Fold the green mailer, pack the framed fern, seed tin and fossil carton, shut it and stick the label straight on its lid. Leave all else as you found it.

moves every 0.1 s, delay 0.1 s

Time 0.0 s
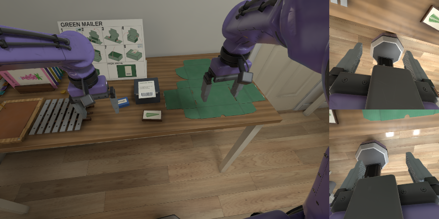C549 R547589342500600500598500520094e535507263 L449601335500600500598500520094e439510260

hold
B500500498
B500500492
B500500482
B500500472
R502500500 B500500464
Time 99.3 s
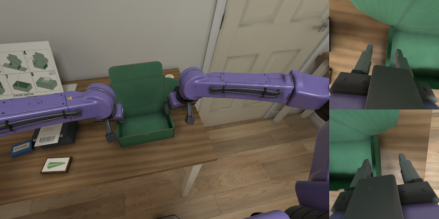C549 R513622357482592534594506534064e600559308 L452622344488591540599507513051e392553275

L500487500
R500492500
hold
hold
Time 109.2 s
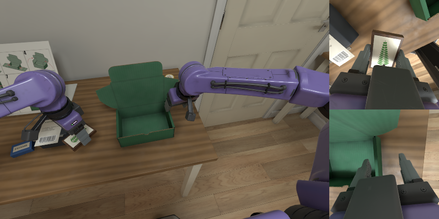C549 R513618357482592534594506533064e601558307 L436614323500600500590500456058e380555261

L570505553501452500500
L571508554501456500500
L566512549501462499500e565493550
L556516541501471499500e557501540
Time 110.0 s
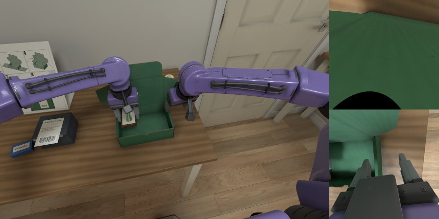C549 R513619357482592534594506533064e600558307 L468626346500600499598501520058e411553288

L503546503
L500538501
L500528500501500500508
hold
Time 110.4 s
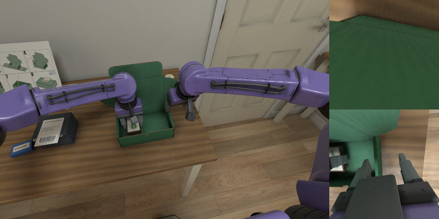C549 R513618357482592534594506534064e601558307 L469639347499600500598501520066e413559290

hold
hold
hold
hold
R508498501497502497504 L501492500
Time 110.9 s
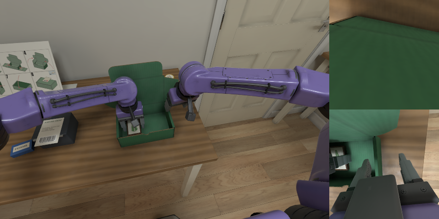C549 R513618357482592534594506534064e601558307 L469640347499600500598501520066e413560290

R517495503494505495512 L502482500e498495498
R535491508488509491500e502494497 L503463500
R550488514484512489500e503493496 L503448499
R556488530482510490500e500497499 L499443497
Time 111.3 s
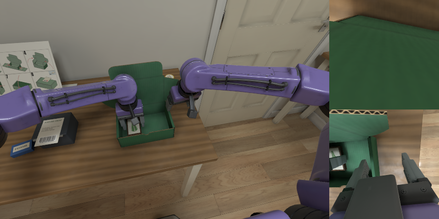C549 R519617358489595528596503528076e601556306 L470634347499600500598500520066e412557289

R553490547484506493500e491500506 L491448494500500500504
R538493564488502496500e475504517 L472460485500499500500
R520497576e459506525 L453472477499497500503
R500502581499500499500e445511530 L436482469499496500500
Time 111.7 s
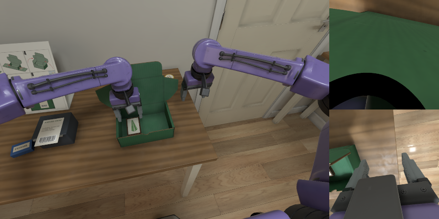C549 R534614372497599513598500521076e595556310 L466619345499600501598501521073e406549284

R485506582504500501500 L426488464499495499503
R475510578510500502500 L421493461499495500500
R470512571513500502500 L421495460499495500503e444505441
R471511556514500502500 L420498460499495500500e448511438
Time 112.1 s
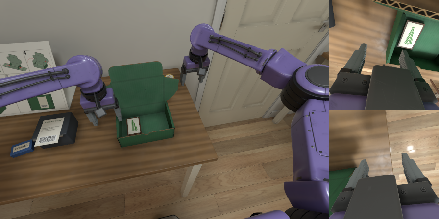C549 R531616396496599515598501521076e577561318 L444615335500600501597500525079e389548269

R476509540512500502500 L420499460499495500503e453517436
R483505524 L419501461499494500500e459521435
L420501461499494501503e465525434
R496501505 L420502462499494501500
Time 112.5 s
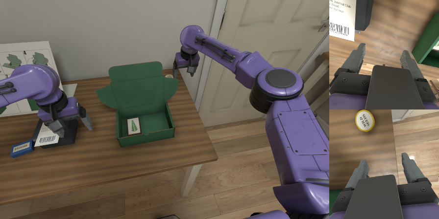C549 R524618409495597525598500521076e566564320 L420614323500600501595499531085e375554249

L419503462499495501504
L418504462499495500500
L419505462499495500500
L421506464499495500500
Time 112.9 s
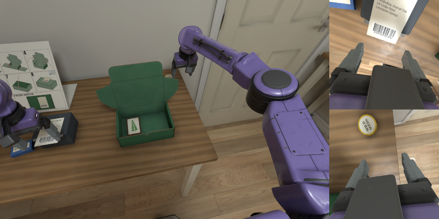C549 R524619409494596527598500521076e566564320 L395615312500600501593500536089e368563230

L427507467499495501504
L440507473499496501500
L455506480499496501500
L472504488
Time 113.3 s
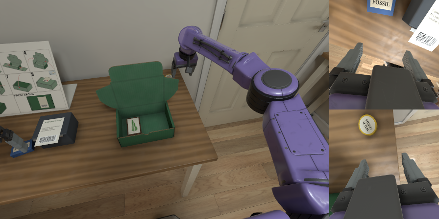C549 R524619409494596527598500521076e566564321 L374616303500600500591499540093e368571219

hold
L494501497
hold
hold
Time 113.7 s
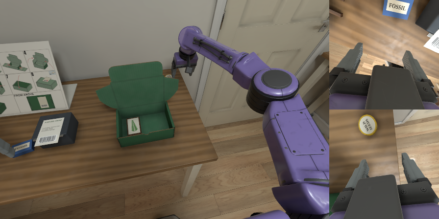C549 R523619409494596527598500521076e566564320 L369617301500600500591500542093e368572217

hold
B501500500
B510500500
B525500500
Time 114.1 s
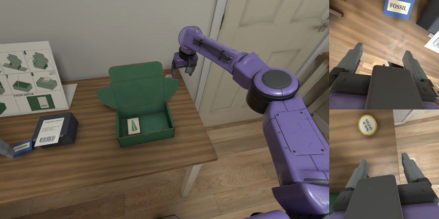C549 R523618410494596527598500521076e566564321 L369617301500600500591500542093e367572218

B540500500
B547500500
B545500500
B534500500
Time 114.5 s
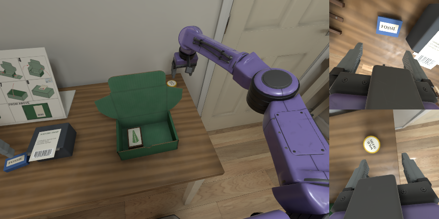C549 R524619409494596526598500521076e566564319 L369618300500600499591500542093e368572216

hold
hold
hold
hold
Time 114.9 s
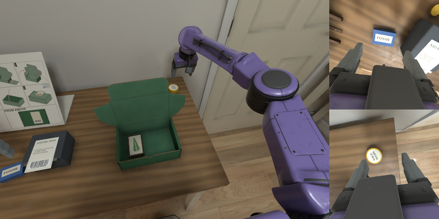C549 R523618410494596527598500521076e566564321 L369617301500600500591500542093e367572218

hold
hold
hold
hold
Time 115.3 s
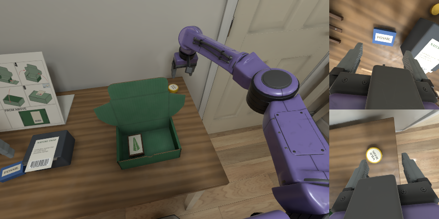C549 R524619409494596527598500521076e566564320 L369617301500600500591500542093e368572217

hold
hold
L500500501
hold
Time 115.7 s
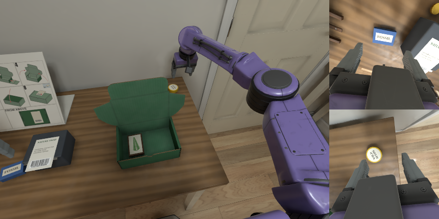C549 R523619409494596527598500521076e566564320 L369617301500600500591500542093e368572217

hold
R496506499
R491515499
R483530498
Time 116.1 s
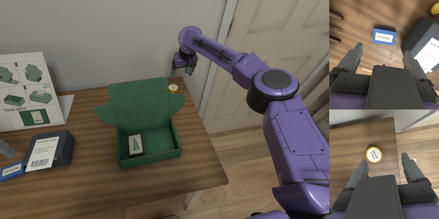C549 R522620409494596527598500521076e565565321 L369617301500600500591500542093e367572218

R477540497
R476540497
R480534497500501500500
R487521498
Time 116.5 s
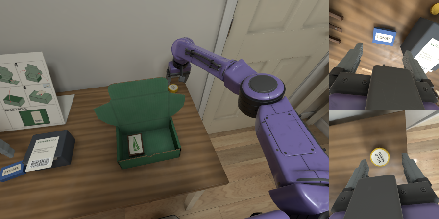C549 R516631408494596527598500521076e560570321 L369617301500600500591500542093e368572217

hold
hold
hold
hold
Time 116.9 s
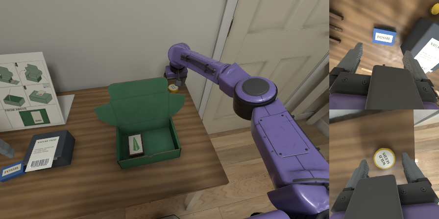C549 R514634408495596527598500520076e559571321 L369617301500600500591500542093e368572218

R500506500501500500497
R500512500
R500517501501500500497
R500519501
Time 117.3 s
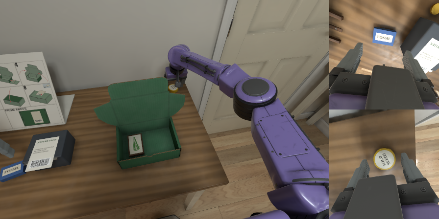C549 R514637408495596527598500520070e559572321 L369617301500600500591500542093e368572218

R500514501
hold
hold
R500501499500500500497
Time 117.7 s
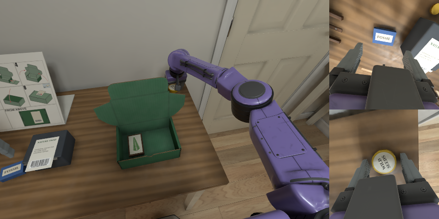C549 R514640408494596528598500520070e558574321 L369617301500600500591500542093e368572218

hold
R500500500500500500497
R500500500
R500500500500500500497
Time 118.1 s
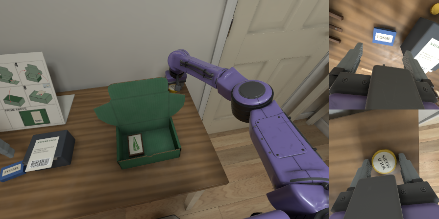C549 R514640408495596528598500520064e558574321 L369617301500600500591500542093e368572218

hold
R500500500500500500497
hold
R500500500500500500497
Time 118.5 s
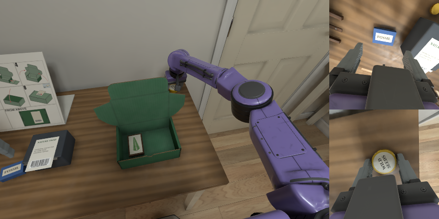C549 R514640408495596528598500520058e558574321 L369617301500600500591500542093e368572218

hold
R500500500500500500497
hold
R500500500500500500497
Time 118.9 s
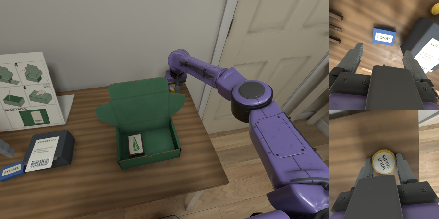C549 R514640408495596528598500520052e558574321 L369617301500600500591500542093e368572218

hold
R500500500500500500497
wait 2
R500499500
R500497500
R500493500
R501487499e505497501
R502475498
R503463495
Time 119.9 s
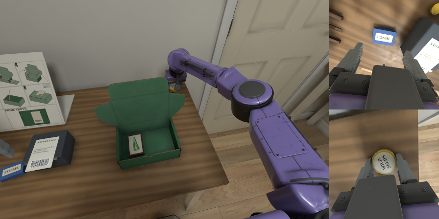C549 R514638408495596528598500520052e559572321 L369617301500600500591500542093e368572218

R507449488
R511443478499500500500
R520450464497500500500e551467491
R528463451494500499500
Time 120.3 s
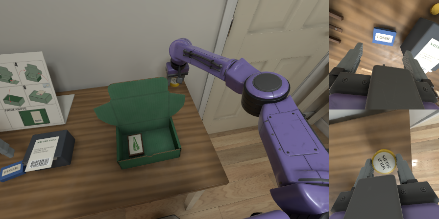C549 R516624405495596528598500520052e569563320 L369617301500600500591500542093e368572218

R536476440490500498500
R541484432486500497500
R543490426483500497500e557484475
R542493422483500497500e555490473
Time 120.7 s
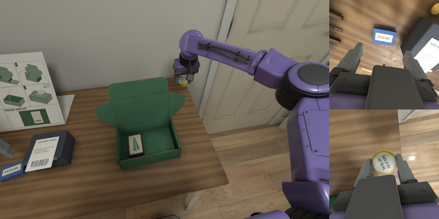C549 R526616387496598519598500520052e587556314 L369617301500600500591500542093e367572218

R540495419484500497500e554494470
R535497417487500497500e552497467
R525499415e547498466
R514500413494500498500e543501466
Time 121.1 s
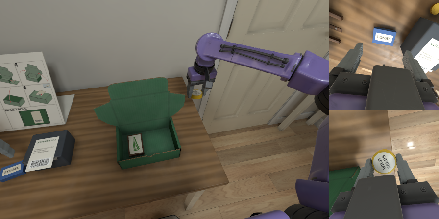C549 R538614363499600504598500520052e603554304 L369617301500600500591500542093e367572218

R500501413
R488502418
R471503437500500500500
R455503460503500501500e482488512
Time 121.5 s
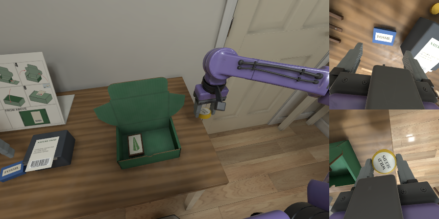C549 R538614338500600502598500520052e611554297 L369617301500600500591500542093e367572218

R438504484508500502500e463485526
R426505501513500503500e448485534
R419506511517499504500
R419507514518499505500
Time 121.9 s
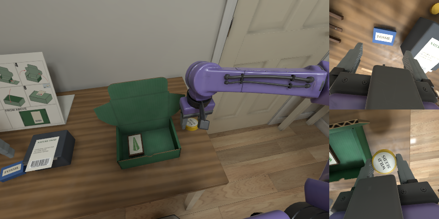C549 R520615333499599511598499520052e598549305 L369617301500600500591500542093e367572218

R431510513515499505500
R446516510511500504500e454500520
R464530506e467511517
R478543504e476521516
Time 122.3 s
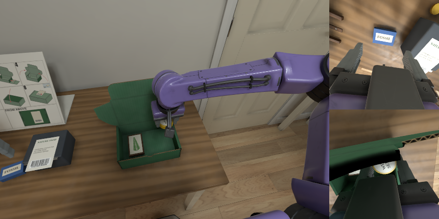C549 R500619337496597525598499520052e583547313 L369617301500600500591500542093e368572218

R489550501e484524513
R494548501e489524511
R498541500
R499532500501499500510
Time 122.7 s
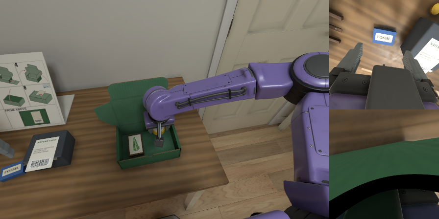C549 R496633337495596527598500520052e578554316 L369617301500600500591500542093e368572217

R500521500
hold
hold
hold
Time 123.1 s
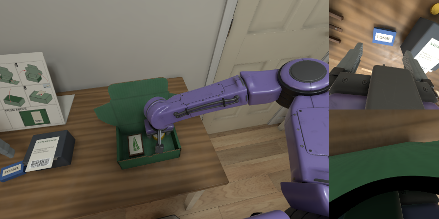C549 R496640337495596528598500521062e577556317 L369617301500600500591500542093e368572218

hold
R499491499 L500508500
R498480499 L500517501
R497459498e505481493 L500534501
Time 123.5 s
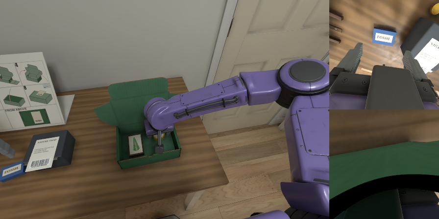C549 R495638337494596528598500521062e577555317 L369619301500600500591500542093e367572217

R499442498500499500494e509474489 L500545501
R512434497498494499500e523474484 L500546500
R529435497497488497486e537480480 L500538500
R552445497495478494500e555492475 L500524500501500500500
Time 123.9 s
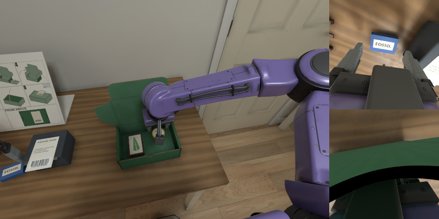C549 R498620337494596526597499525045e583548313 L369632301500600499591500542093e368573218

R570455497494469491491e567504469
R580464497493460489500e569513465 L501504500
R580467498493454488500e564517463
R567467500494449488500e548515469
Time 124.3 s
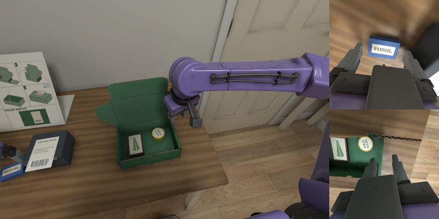C549 R519607336495598518581493558036e602550303 L369635301500600500591500542093e367574217

R549465503496446489500e531511478
R532464506497444490500
R521465510497444491500
R513467514498445492500
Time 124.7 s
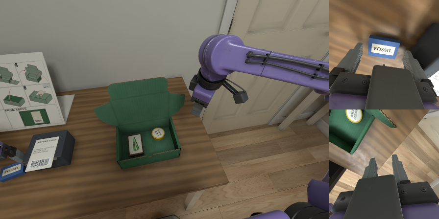C549 R532596337496599512536490593036e610552297 L369635301500600500591500542093e367574217

R507471516498448493500 L500500500
R503477515499457495500e490499509
R500484512499468496500
R500491508
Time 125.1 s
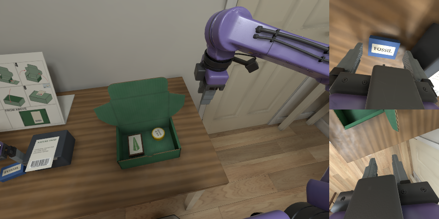C549 R533588341497600509488491599036e608552299 L369635301500600500591500542093e368574217

R500495504500491499500
hold
hold
R500500500
